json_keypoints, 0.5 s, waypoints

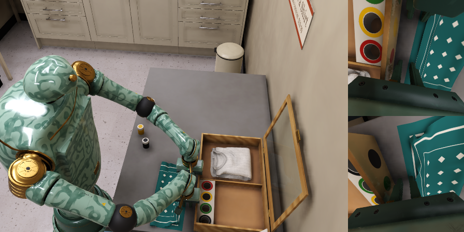R 534 -47 18, 5 12 -99, -100 0 -5, 18. L 537 68 20, 5 -12 -99, -100 4 -5, 20. Base. Camera 579 -725 1261, -10 69 -72, 99 13 -1
{"right": {"points": [527.7, -61.3, 137.5, 553.2, -47.0, 19.5, 515.3, -47.1, 17.4]}, "left": {"points": [530.9, 82.1, 138.6, 516.9, 68.6, 18.5, 556.5, 67.0, 20.6]}, "base": [0.0, 0.0, 0.000]}

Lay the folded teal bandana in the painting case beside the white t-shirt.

{"right": {"points": [528.2, -61.6, 173.7, 554.0, -47.4, 55.8, 516.1, -47.5, 53.6]}, "left": {"points": [530.8, 82.6, 174.3, 516.9, 69.2, 54.2, 556.6, 67.6, 56.3]}}
